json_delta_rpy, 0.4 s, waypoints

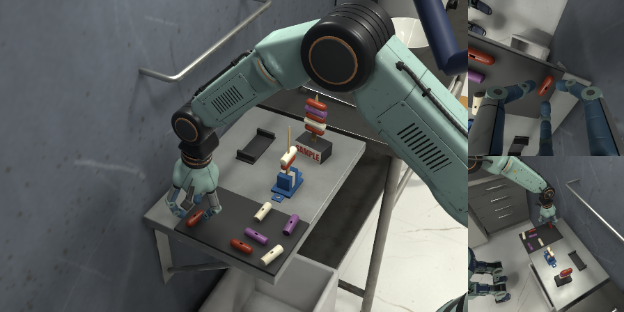R 563 72 868, 13 2 -99, 99 3 13, 38, tips 0 -28 146, 23 14 147, -24 13 146. Base. Camera -53 632 1718, 50 -57 -65, -77 -64 -4

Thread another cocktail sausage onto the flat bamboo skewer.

{"arm": {"position": {"x": 15.5, "y": -6.8, "z": -27.0}, "rotation": {"roll": -0.9, "pitch": 6.0, "yaw": -0.4}, "thumb": {"thumb_x": 0.0, "thumb_y": -0.5, "thumb_z": -0.3}, "index": {"index_x": -0.1, "index_y": -0.1, "index_z": 0.0}, "middle": {"middle_x": 0.1, "middle_y": -0.1, "middle_z": 0.0}}}
